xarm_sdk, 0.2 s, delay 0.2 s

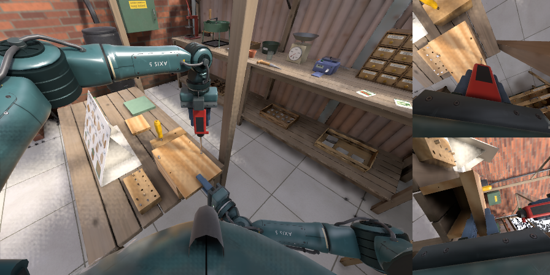R 403 24 129, 78 63 0, 0 0 100, 18. L 527 22 307, 1 0 -100, 0 -100 0, 42. Base. Head 0 44. Camera 109 0 633, 72 0 -69, 0 -100 0
right.set_servo_cartesian([403.1, 23.9, 129.3, 90.2, 0.0, 129.0])
right.set_gripper_position(137)
left.set_servo_cartesian([526.8, 22.2, 307.4, 179.9, -0.3, 0.2])
left.set_gripper_position(323)
base.move(0.0, 0.0, 0.0)
head.move(0.0, 44.0)

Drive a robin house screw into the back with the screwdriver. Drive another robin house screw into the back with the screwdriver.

right.set_servo_cartesian([404.1, 23.8, 128.8, 90.6, 0.0, 129.2])
right.set_gripper_position(0)
left.set_servo_cartesian([526.0, 21.3, 290.0, 179.7, 0.4, -0.3])
left.set_gripper_position(246)
